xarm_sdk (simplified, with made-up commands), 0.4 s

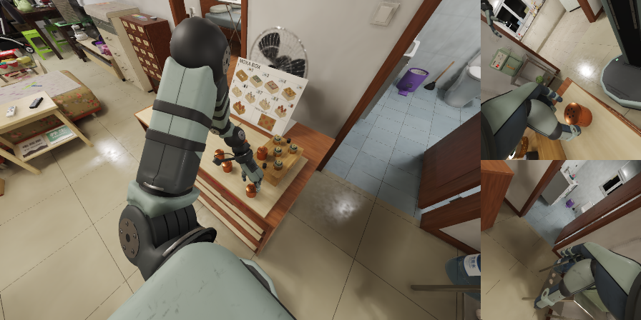R 345 -460 288, 1 -1 -100, 100 -4 1, 81, tips 13 -10 103, 18 89 104, 3 90 105, -11 90 102. L 355 226 79, 0 1 -100, 4 100 1, 36, tips 13 -6 104, 12 -73 105, 5 -36 62, -8 -34 55. Base. Head 43 52. Camera 109 51 616, 45 42 -79, 68 -73 0
right.set_servo_cartesian([345.2, -459.9, 287.5, 179.6, 0.3, 87.6])
right.set_gripper_position(850)
right.move_thumb(12.5, -10.4, 103.3)
right.move_index(17.7, 89.0, 104.3)
right.move_middle(3.3, 89.6, 105.3)
right.move_ring(-10.5, 89.9, 102.2)
left.set_servo_cartesian([355.3, 226.1, 78.6, 179.6, 0.3, 177.5])
left.set_gripper_position(379)
left.move_thumb(12.6, -6.1, 104.2)
left.move_index(12.0, -73.0, 105.2)
left.move_middle(5.4, -36.2, 62.3)
left.move_ring(-8.3, -33.6, 55.3)
base.move(0.0, 0.0, 0.0)
head.move(42.8, 51.9)

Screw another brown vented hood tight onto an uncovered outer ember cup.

right.set_servo_cartesian([344.9, -459.9, 287.5, 179.6, 0.2, 87.6])
left.set_servo_cartesian([358.3, 222.9, 64.7, 179.7, 0.3, 177.4])
left.set_gripper_position(377)
left.move_thumb(12.8, -6.3, 104.2)
left.move_index(11.6, -73.1, 105.2)
left.move_middle(5.4, -36.2, 61.8)
left.move_ring(-8.3, -33.5, 55.3)
